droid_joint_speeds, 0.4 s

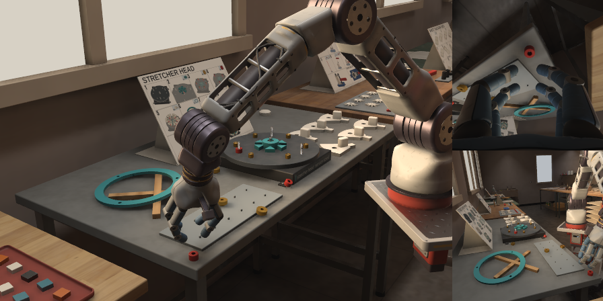R joints -25 43 83 -25 61 24, 904 180 64, 9 -36 -93, 97 24 0, 29, tips 18 -23 147, 18 23 146, -18 22 146, -18 -22 146. Torso joints 373. Base. Camera 954 1147 584, -12 -93 -34, -99 14 -2

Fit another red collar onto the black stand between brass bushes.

[-0.01, 0.03, -0.01, -0.01, -0.01, -0.01, 0.77, 0.000, 0.000, 0.000, 0.000, 0.000, 0.000, 0.000, 0.000, 0.000, 0.000, 0.000, 0.000, 0.000, 0.000, 0.000, 0.000]
